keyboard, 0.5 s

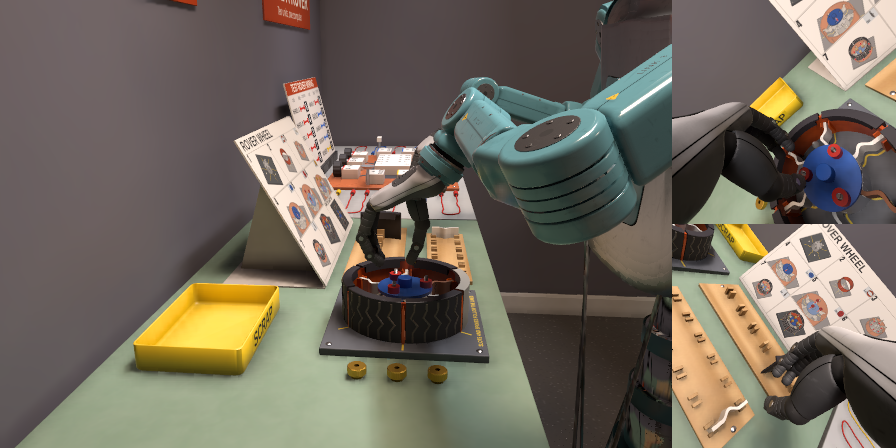R 206 279 1246, 0 100 0, -98 0 -21, 24, tips 15 27 124, 24 66 125, 6 66 125. L 80 281 811, 0 100 1, 99 0 -13, 30, tips 15 -24 124, 24 -69 125, 6 -69 126. Base. Camera 387, -1 27 96, 100 2 0

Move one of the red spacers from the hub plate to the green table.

L> d4 f35 w37 q12
